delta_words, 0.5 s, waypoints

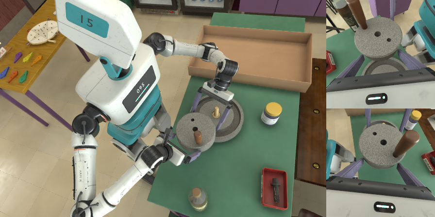R -64 912 363, 39 80 46, 76 0 -65, 128. L 34 911 480, -42 78 -47, -76 -2 65, 128. Base. Camera 1083, -15 84 52, 98 18 0

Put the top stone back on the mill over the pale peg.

R right 57 up 19 away 74 tipaway 4 ccw 2 tipright 3 L right 36 up 16 away 50 tipnear 4 ccw 1 tipleft 1 B500500500
